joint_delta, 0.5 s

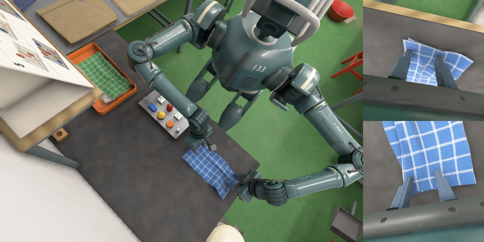R joints 91 15 -98 103 -93 62 7, 397 76 17, 5 34 -94, 99 -14 0, 40. L joints 103 68 -113 107 -70 68 -65, 421 272 18, -3 -34 -94, 99 -13 1, 42. Torso joints 254. Base. Camera 668 26 800, -37 -10 -92, -60 78 16

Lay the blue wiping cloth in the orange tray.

R521503526483542528473501 L542479499479534538506501 B500500500
